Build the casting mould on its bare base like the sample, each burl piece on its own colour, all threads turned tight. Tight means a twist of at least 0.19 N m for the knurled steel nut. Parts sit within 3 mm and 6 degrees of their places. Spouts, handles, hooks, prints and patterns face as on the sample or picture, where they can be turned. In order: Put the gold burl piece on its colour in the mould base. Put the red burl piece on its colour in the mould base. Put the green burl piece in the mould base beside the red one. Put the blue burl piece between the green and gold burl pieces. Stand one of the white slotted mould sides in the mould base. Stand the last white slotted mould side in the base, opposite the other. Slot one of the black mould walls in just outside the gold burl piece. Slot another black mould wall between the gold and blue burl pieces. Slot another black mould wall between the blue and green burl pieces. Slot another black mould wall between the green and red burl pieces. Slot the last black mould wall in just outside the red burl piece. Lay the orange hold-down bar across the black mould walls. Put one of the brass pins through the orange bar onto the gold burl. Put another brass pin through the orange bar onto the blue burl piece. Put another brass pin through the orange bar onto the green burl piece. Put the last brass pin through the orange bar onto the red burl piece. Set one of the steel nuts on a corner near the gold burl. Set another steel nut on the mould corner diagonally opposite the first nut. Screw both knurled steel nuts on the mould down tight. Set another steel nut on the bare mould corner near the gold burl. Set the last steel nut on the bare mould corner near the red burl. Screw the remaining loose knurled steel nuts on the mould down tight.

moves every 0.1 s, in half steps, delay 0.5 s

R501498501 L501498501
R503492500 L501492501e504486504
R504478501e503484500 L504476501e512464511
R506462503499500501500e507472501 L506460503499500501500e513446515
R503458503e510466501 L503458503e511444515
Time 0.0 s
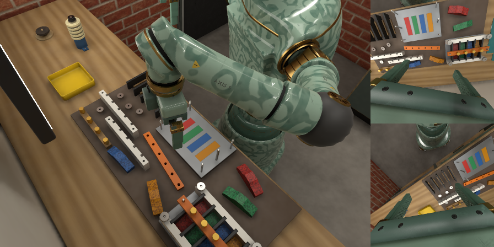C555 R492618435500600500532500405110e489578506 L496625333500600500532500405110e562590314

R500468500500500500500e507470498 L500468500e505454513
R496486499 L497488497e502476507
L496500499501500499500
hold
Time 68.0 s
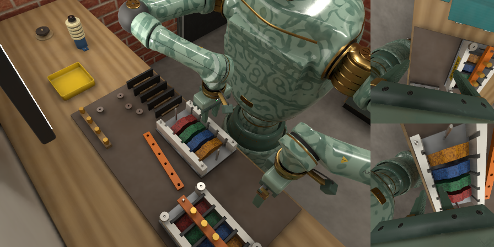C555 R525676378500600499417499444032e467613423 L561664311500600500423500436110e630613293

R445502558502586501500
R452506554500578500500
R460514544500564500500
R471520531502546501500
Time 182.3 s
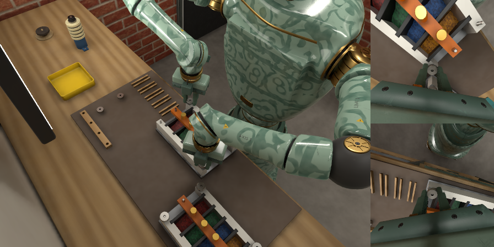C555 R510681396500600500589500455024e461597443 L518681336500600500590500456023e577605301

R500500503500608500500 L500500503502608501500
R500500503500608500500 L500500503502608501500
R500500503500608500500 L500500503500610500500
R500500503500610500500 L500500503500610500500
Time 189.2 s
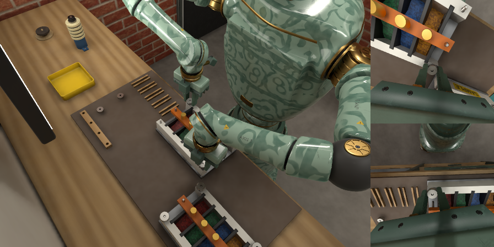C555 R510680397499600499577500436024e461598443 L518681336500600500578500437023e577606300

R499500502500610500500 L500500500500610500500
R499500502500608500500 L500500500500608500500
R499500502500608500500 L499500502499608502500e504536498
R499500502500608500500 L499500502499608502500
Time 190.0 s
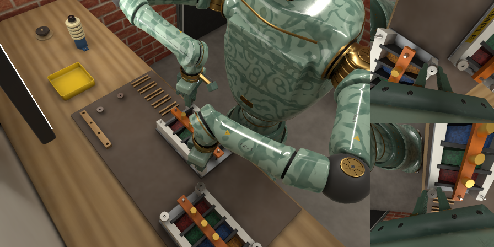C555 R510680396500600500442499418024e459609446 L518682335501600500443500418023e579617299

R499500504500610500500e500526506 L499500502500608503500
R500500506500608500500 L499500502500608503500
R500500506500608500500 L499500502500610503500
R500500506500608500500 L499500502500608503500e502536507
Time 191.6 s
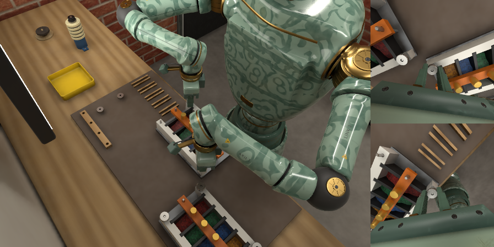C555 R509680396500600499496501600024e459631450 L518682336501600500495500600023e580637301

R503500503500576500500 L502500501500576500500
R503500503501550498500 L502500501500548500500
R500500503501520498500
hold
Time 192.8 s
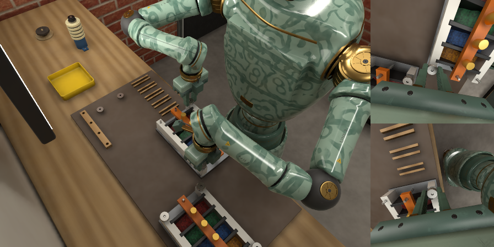C555 R509680397500600499579501562024e461639449 L518682336500600500573500569023e580644304

hold
hold
L499498502
R502498501 L499496502
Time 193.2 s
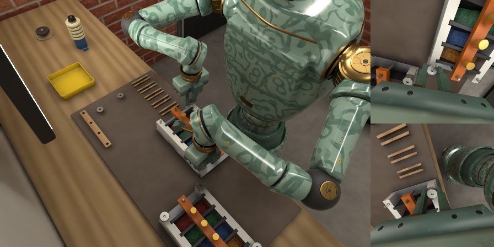C555 R509680397500600499583501556023e461640449 L518682336500600500573500569023e580644304

R502488501 L500488500
R499476502 L503476500
R492456504500498500500 L509458492500496500500
R479446506500494500500 L518444481500490500500
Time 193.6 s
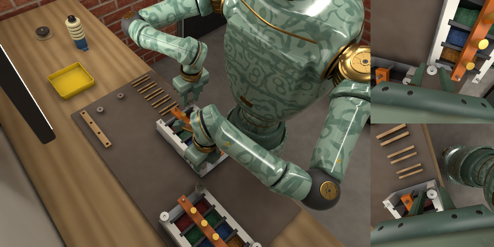C555 R509680397500600499582500557036e461640449 L518682336500600500573500568036e580645304

R449464514500488500500 L538450459500480500500
R420494524500482500500 L556466437500468500500
R403514528500478500500 L566478425500462500500
R399520530500476500500 L570482421501460498500e591482473
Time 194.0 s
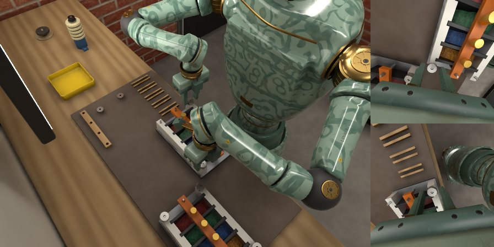C555 R509677397500600499582500557036e461639449 L518678336500600500573500568036e579642303

R399522530502478501500 L570482421501460498500e591484480
R399522530502478501500 L569484422498460499500
R399522527499476502500 L562486430498466499500
R399522527499476502500 L552488442500472500500
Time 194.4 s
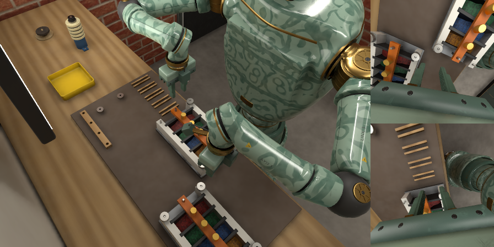C555 R496672400500600499576500565036e458632458 L527669325500600500560500580036e588633297

R397524528500478503500 L536492460501480498500
R400524528502478501500 L522496477500488497500
R411520524502480501500 L509498489498494499500
R425516520499484502500 L504498495
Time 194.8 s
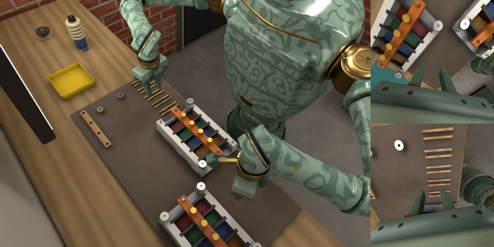C555 R474676406501600499564500577036e459629476 L542666309500600500534500594036e607629292

R449510514499488502500
R469506508500492503500
R486502504
hold
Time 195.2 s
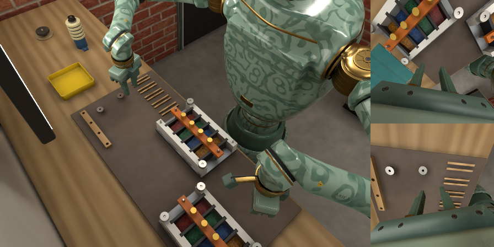C555 R453681412501600499550500587036e461627484 L549664301500600500522500598036e617627292

R500500500
hold
hold
hold
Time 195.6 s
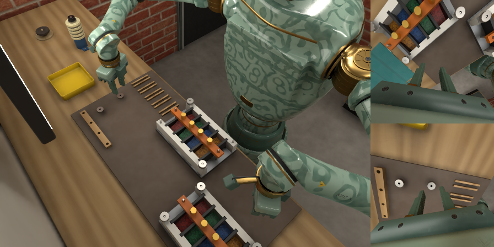C555 R443683414500600499543501590036e461627486 L549664301500600500521500598036e618627292

R503508500
R503520500
R501536498
R500544500
R502538501
R502526501
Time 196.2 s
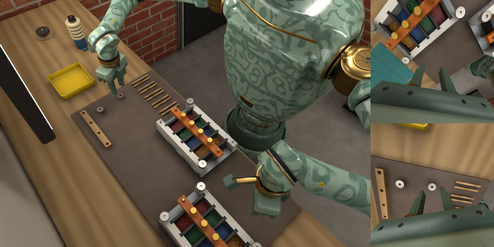C555 R443684414499600499543501590036e461627486 L549664301500600500521500598036e618627292

R502512501
hold
hold
R500498500500500500482
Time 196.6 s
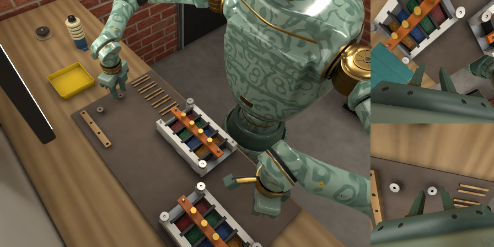C555 R443692414500600499543501590036e461630485 L549664301500600500521500598036e618627292

hold
hold
hold
hold
R502488501500500500494
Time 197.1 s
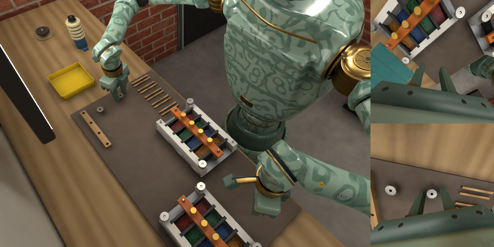C555 R443694414500600499543501590036e462631485 L549664301500600500521500598036e618627292

R502474501
R503452500
R510436495
R532434480
R558444465
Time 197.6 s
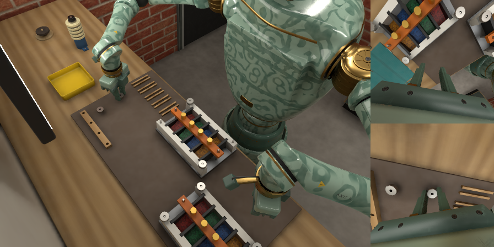C555 R443694414500600499543501590023e462631485 L549664301500600500521500598036e618627292

R580462455
R592474447
R598480444
R598480444
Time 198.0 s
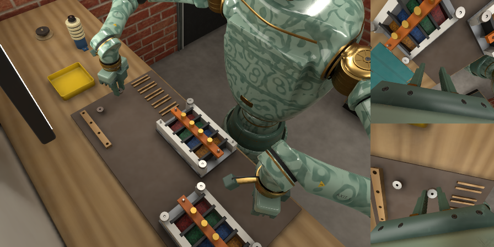C555 R444685414499600499543501590023e461628485 L549664301500600500521500598036e618627292

R596480445
R596480445
R598482444
R598482444
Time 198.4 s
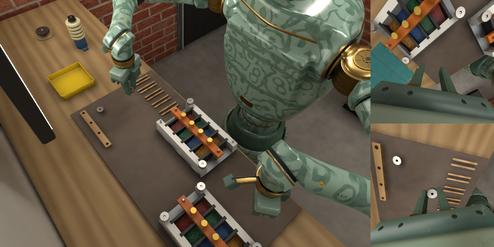C555 R459676405499600499543501590023e459626478 L549664301500600500521500598036e618627292

R596480445
R596480445
R596480445
R598480444
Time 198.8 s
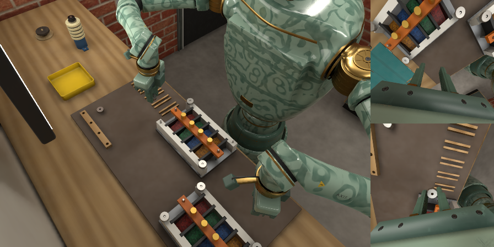C555 R480672393499600500543501590023e457627462 L549664301500600500521500598036e618627292

R598480444
R596480445
R596480445
R595484444
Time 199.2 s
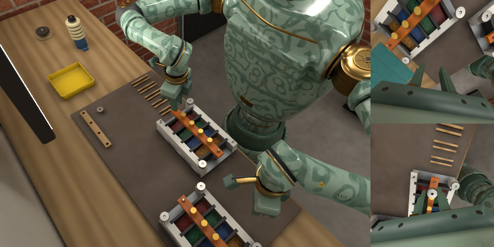C555 R501668381500600500543500590023e460628440 L549664301500600500521500598036e618627292

R588496449
R577512455e558498444
R547536472e535508472
R520552488e514526493
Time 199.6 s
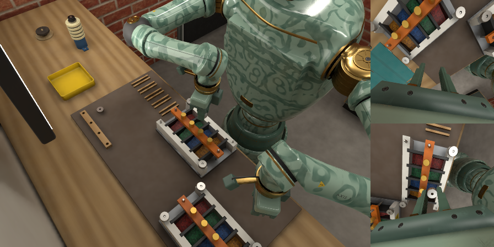C555 R522664369500600500543500590023e470626418 L549664301500600500521500598036e618627292

R504550498e500532506
R499536502
R499522502
R500512500
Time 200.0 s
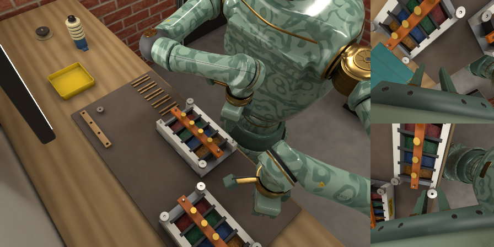C555 R541663359500600501543499590023e484624402 L549664301500600500521500598036e618627292

hold
hold
hold
hold
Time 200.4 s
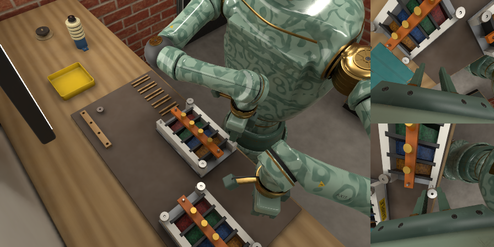C555 R543673357501600500543500590023e486629401 L549664301500600500521500598036e618627292

hold
R500500503
hold
R499498502
R499498502
hold
R502500501
R502506501
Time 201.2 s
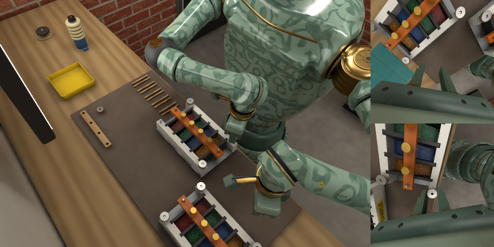C555 R543675357500600500543500590023e486630402 L549664301500600500521500598036e618627292

R501510498
R500514500
R502514501
R502514501
R500512500
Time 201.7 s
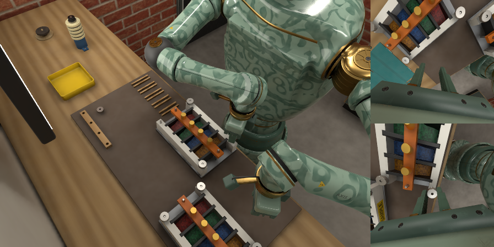C555 R543675357500600500543500590023e486630402 L549664301500600500521500598036e618627292

R500508500
hold
hold
R502502501498500499513
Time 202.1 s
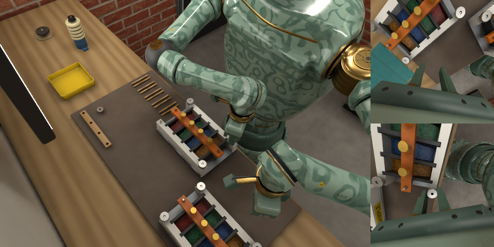C555 R543678357500600500543500590023e486632402 L549664301500600500521500598036e618627292

hold
hold
hold
R499492502
R499482502
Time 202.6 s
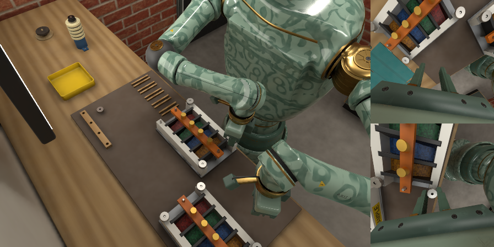C555 R543679357500600500543500590023e487633402 L549664301500600500521500598036e618627292

R500466500
R500446500
R484438507502488501500
R453448518500468500500
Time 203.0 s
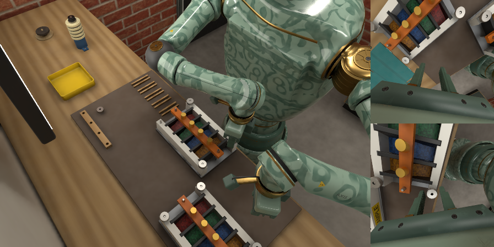C555 R543679357501600499543500590036e486634403 L549664301500600500521500598036e618627292

R424470527500452500500
R406494533500440500500
R401510536500434500500
R398514537500434500500
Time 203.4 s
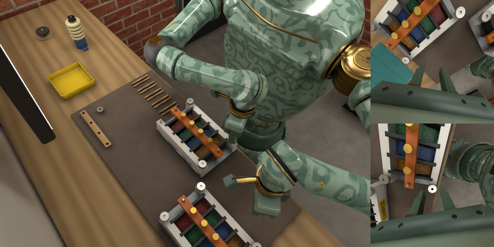C555 R543671357501600499542500591036e486629402 L549664301500600500521500598036e618627292

R397512538502434501500
R397512538502432501500
R398512537500432500500
R398512537500432500500
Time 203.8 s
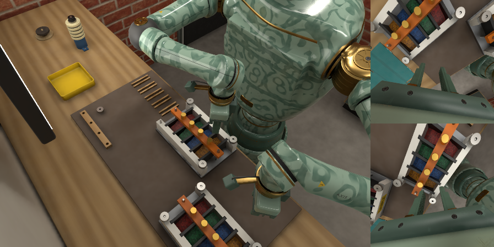C555 R526666363501600499506501600036e475621411 L549664301500600500521500598036e618627292

R398514537499432502500
R398514537499432502500
R398512537502432501500
R396512535502432501500
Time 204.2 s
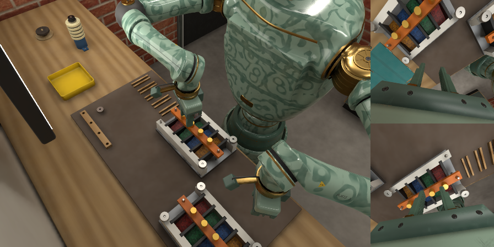C555 R504669370501600499457501590036e464617429 L549664301500600500521500598036e618627292

R396512535499432502500
R397512538499432502500
R397512538499432502500
R398512537499432502500
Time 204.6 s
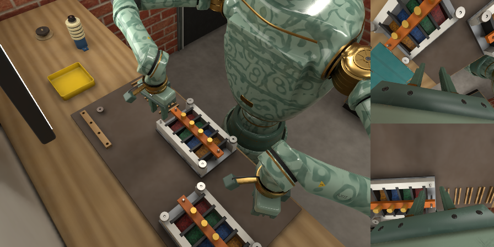C555 R481672378501600499419501559036e458614446 L549664301500600500521500598036e618627292

R398512534500432503500
R399514535502432501500
R405516535502438501500
R419520531499446502500
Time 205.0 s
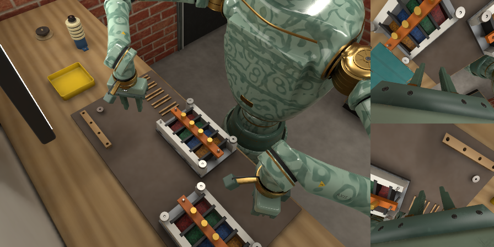C555 R459675386501600499401501513036e457611458 L549664301500600500521500598036e618627292

R443522520499460502500
R471522509502478501500
R490518502
hold
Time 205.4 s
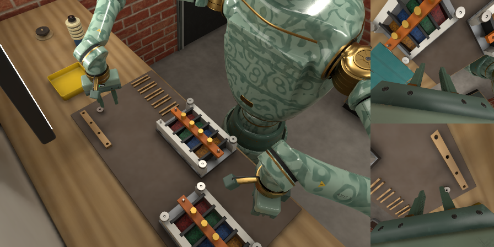C555 R437678393501600499407500465036e457611462 L549664301500600500521500598036e618627292

R502502501499500502500
hold
hold
R503508500
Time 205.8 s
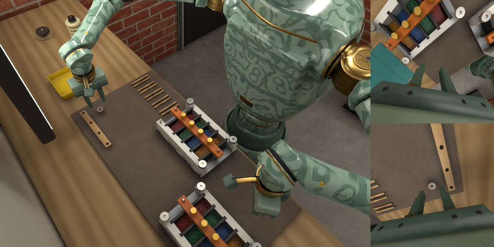C555 R427683396500600499418500443036e457613462 L549664301500600500521500598036e618627292

R503520500
R502534501
R502542501
R502538501
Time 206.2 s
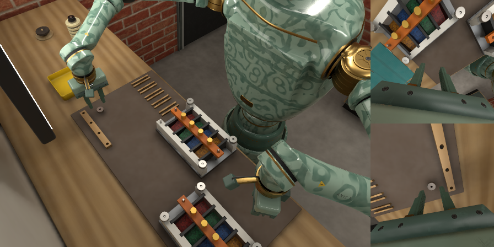C555 R427684397500600499418499443036e457614462 L549664301500600500521500598036e618627292

R500526500
R500512500
hold
hold
